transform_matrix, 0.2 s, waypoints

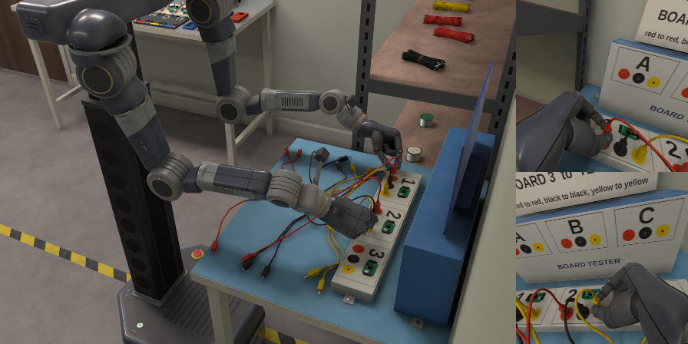R 624 -41 68, 21 69 -69, 96 -26 3, 0, tips 16 36 125, 16 57 126, 6 45 63, -10 43 56, -22 42 51. L 621 187 70, 48 -58 -66, -82 -57 -9, 0, tips 17 -36 124, 16 -58 126, 6 -45 63, -10 -43 56, -22 -42 51. Base. Camera 850 -964 896, -39 70 -59, 89 45 -5
right matrix: 0.158 0.965 0.211 0.624 0.674 -0.261 0.691 -0.041 0.722 0.034 -0.691 0.068; gripper: 0.000; thumb: 0.016 0.036 0.125; index: 0.016 0.057 0.126; middle: 0.006 0.045 0.063; ring: -0.010 0.043 0.056; little: -0.022 0.042 0.051
left matrix: 0.328 -0.816 0.477 0.621 -0.585 -0.572 -0.575 0.187 0.742 -0.090 -0.665 0.070; gripper: 0.000; thumb: 0.017 -0.036 0.124; index: 0.016 -0.058 0.126; middle: 0.006 -0.045 0.063; ring: -0.010 -0.043 0.056; little: -0.022 -0.042 0.051
base: 0.000 0.000 0.000

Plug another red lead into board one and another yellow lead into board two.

right matrix: 0.150 0.964 0.220 0.625 0.671 -0.263 0.693 -0.041 0.726 0.044 -0.686 0.058; thumb: 0.018 0.046 0.122; index: 0.018 0.047 0.123
left matrix: 0.307 -0.812 0.496 0.621 -0.589 -0.571 -0.571 0.188 0.748 -0.117 -0.654 0.058; thumb: 0.018 -0.047 0.121; index: 0.017 -0.047 0.124; little: -0.021 -0.042 0.051
